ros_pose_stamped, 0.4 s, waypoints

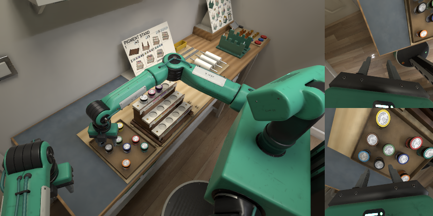R 596 105 87, -1 0 -100, -87 -50 0, 56. L 538 361 218, 0 0 -100, -66 -75 0, 48. Camera 217 407 832, 27 -62 -74, -87 -48 8
right_pose: {position: {x: 0.5957, y: 0.1051, z: 0.0869}, orientation: {x: 0.866, y: -0.501, z: -0.003, w: 0.001}}
right_gripper: {position: 0.0561}
left_pose: {position: {x: 0.5378, y: 0.3613, z: 0.2184}, orientation: {x: -0.936, y: 0.352, z: 0.001, w: 0.001}}
left_gripper: {position: 0.0477}

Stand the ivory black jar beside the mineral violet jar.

right_pose: {position: {x: 0.5955, y: 0.1027, z: 0.0473}, orientation: {x: 0.865, y: -0.501, z: -0.002, w: -0.001}}
left_pose: {position: {x: 0.5370, y: 0.3581, z: 0.2184}, orientation: {x: -0.936, y: 0.352, z: 0.001, w: 0.002}}
